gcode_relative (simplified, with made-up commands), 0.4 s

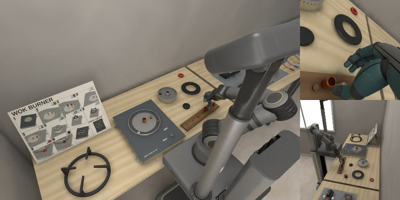R 307 -254 79, -1 0 -100, 87 -50 -1, 36, tips 13 15 105, 20 64 106, 6 64 105. Base. Camera -193 494 938, 59 -39 -71, -55 -83 -1

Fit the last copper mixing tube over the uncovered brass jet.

G91 G1 X-0.4 Y0.6 Z-32.8 A-0.1 B-0.5 C0.0 S36.9
